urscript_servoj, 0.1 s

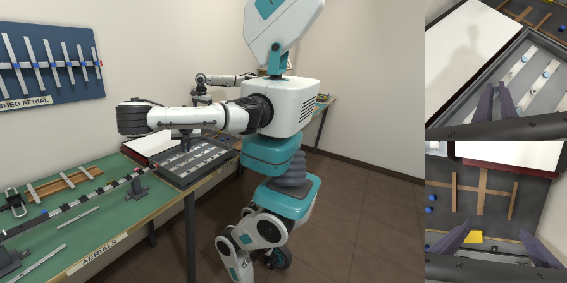R joints 92 20 -90 61 -93 96 -49, 586 -177 888, 0 -11 -99, 100 -1 0, 110. L joints 98 61 -112 134 -119 51 42, 420 142 848, 40 -35 -85, -65 -76 0, 14. Torso joints 300. Base. Camera -232 754 1306, 56 -71 -42, -78 -63 3
servoj([1.6054, 0.3566, -1.5640, 1.0707, -1.6296, 1.6748, -0.8488]) # right
rq_move(36) # right
servoj([1.7135, 1.0728, -1.9621, 2.3462, -2.0845, 0.8833, 0.7383]) # left
rq_move(227) # left
set_torso([0.300])
set_base([0.000, 0.000, 0.0000])

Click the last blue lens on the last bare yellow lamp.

servoj([1.7072, 1.0777, -1.9656, 2.3426, -2.0907, 0.8773, 0.7327]) # left
rq_move(255) # left
set_base([0.000, 0.000, 0.0003])
